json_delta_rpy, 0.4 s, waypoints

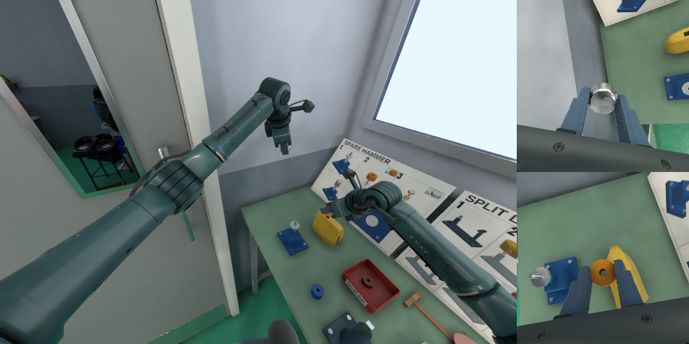R 569 -184 151, 54 30 -79, 50 -87 1, 29. L 659 -19 338, 47 -19 -86, -88 -13 -45, 32. Base. Camera 118 10 589, 83 9 -55, 11 -99 0

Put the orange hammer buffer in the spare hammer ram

{"right": {"position": {"x": -27.8, "y": 82.3, "z": 4.0}, "rotation": {"roll": 0.3, "pitch": 0.0, "yaw": -5.6}, "grip": 0.19}, "left": {"position": {"x": -0.2, "y": 0.3, "z": 0.6}, "grip": 0.20}, "base": {"forward": 0.1, "left": 0.1, "turn_left": 0.0}}
